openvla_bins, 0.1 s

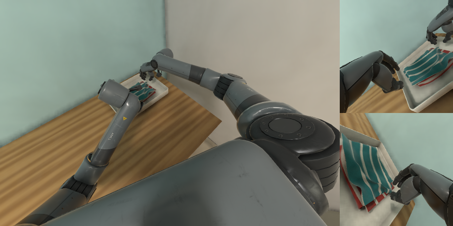R -150 -231 758, -10 38 92, -96 -28 1, 22, tips 17 29 123, 25 66 124, 6 69 124, -15 70 121. L -256 -84 562, -15 35 92, 59 78 -20, 32, tips 17 -23 123, 26 -71 125, 6 -71 124, -15 -71 121. Base. Head -22 58. Camera 1407, 0 -53 -85

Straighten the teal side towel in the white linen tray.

125 127 133 130 127 123 78 128 128 128 128 128 128 128 128 128 128 128 128 128 128 128 128 128 128 85 128 128 128 128 128 128 128 128 128 128 128 128 128 128 128 128 128
